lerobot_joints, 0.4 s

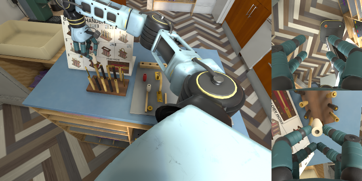R joints 84 42 -68 73 -99 106 103, 565 -280 207, -1 1 -100, -27 96 1, 15, tips 19 -15 130, 19 16 131, -19 6 128, -19 -6 128. L joints 155 67 -118 116 -54 109 -41, 343 279 370, 0 0 -100, 0 -100 0, 40, tips 19 28 131, 19 -28 131, -19 -28 131, -19 28 131. Torso joints 755. Base. Head -51 54. Camera 100 -56 565, 37 -45 -81, -77 -63 0
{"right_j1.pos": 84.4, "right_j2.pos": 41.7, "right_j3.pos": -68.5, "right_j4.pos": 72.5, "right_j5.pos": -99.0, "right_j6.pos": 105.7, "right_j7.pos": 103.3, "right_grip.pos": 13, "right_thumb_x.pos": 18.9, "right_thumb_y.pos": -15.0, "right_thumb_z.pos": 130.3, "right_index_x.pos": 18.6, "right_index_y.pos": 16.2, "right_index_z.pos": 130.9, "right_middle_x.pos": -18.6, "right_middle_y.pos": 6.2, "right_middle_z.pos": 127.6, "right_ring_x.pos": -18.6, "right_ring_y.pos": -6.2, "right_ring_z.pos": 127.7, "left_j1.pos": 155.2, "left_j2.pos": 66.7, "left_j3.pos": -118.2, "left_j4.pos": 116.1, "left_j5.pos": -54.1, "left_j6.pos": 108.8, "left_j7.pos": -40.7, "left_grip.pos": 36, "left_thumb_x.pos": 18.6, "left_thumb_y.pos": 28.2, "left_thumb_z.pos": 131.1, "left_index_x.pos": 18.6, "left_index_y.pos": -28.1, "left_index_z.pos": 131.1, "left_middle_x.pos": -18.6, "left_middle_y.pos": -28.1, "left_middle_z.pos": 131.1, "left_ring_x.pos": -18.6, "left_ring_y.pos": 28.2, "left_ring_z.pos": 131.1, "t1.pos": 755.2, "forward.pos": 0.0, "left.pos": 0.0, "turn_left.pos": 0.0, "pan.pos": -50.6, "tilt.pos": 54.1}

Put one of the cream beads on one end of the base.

{"right_j1.pos": 86.5, "right_j2.pos": 30.0, "right_j3.pos": -70.6, "right_j4.pos": 59.1, "right_j5.pos": -101.9, "right_j6.pos": 103.1, "right_j7.pos": 96.3, "right_grip.pos": 0, "right_thumb_x.pos": 18.9, "right_thumb_y.pos": -5.7, "right_thumb_z.pos": 127.5, "right_index_x.pos": 18.6, "right_index_y.pos": 1.4, "right_index_z.pos": 125.6, "right_middle_x.pos": -18.6, "right_middle_y.pos": 1.7, "right_middle_z.pos": 125.3, "right_ring_x.pos": -18.6, "right_ring_y.pos": -1.0, "right_ring_z.pos": 125.9, "left_j1.pos": 155.3, "left_j2.pos": 66.7, "left_j3.pos": -118.2, "left_j4.pos": 116.2, "left_j5.pos": -54.0, "left_j6.pos": 108.9, "left_j7.pos": -40.6, "left_grip.pos": 36, "left_thumb_x.pos": 18.6, "left_thumb_y.pos": 27.6, "left_thumb_z.pos": 131.3, "left_index_x.pos": 18.6, "left_index_y.pos": -27.6, "left_index_z.pos": 131.6, "left_middle_x.pos": -18.6, "left_middle_y.pos": -27.6, "left_middle_z.pos": 131.6, "left_ring_x.pos": -18.6, "left_ring_y.pos": 27.6, "left_ring_z.pos": 131.5, "t1.pos": 755.2, "forward.pos": 0.1, "left.pos": 0.0, "turn_left.pos": 0.0, "pan.pos": -50.6, "tilt.pos": 54.1}
